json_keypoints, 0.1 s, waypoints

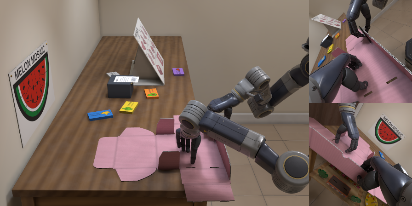R 468 -89 825, 18 3 -98, 97 14 18, 8, tips 15 42 119, 21 61 122, 4 69 123, -12 72 122, -28 73 109. L 566 48 797, 1 0 -100, 0 100 0, 51, tips 15 -14 125, 21 -80 125, 4 -80 125, -12 -81 122, -28 -83 110. Base. Camera 680 1062 1464, 1 -91 -42, -100 -1 -1
{"right": {"points": [446.7, -92.3, 942.8, 454.4, -90.9, 822.2, 481.8, -87.1, 827.3], "thumb": [15.1, 41.7, 119.1], "index": [20.6, 61.1, 122.4], "middle": [3.9, 68.6, 122.9], "ring": [-12.2, 72.0, 121.7], "little": [-27.6, 73.5, 109.2]}, "left": {"points": [565.2, 47.3, 917.3, 565.9, 83.3, 797.4, 565.9, 12.1, 797.1], "thumb": [14.7, -13.9, 124.5], "index": [20.9, -80.0, 125.0], "middle": [3.8, -80.3, 124.9], "ring": [-12.3, -81.1, 121.5], "little": [-27.6, -82.6, 109.6]}, "base": [0.0, 0.0, 0.000]}

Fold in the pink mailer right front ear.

{"right": {"points": [444.4, -86.9, 944.2, 456.0, -84.8, 824.3, 475.5, -82.0, 827.9], "thumb": [17.9, 54.2, 114.4], "index": [20.6, 49.1, 119.4], "middle": [3.9, 61.6, 122.9], "ring": [-12.2, 64.0, 121.7], "little": [-27.6, 65.5, 109.2]}, "left": {"points": [565.0, 48.4, 909.0, 564.5, 83.4, 789.1, 564.9, 14.1, 788.9], "thumb": [15.4, -16.0, 124.5], "index": [20.1, -80.6, 125.2], "middle": [3.9, -80.5, 125.4], "ring": [-12.3, -81.3, 121.5], "little": [-27.6, -83.0, 109.4]}, "base": [0.6, 0.1, 0.000]}
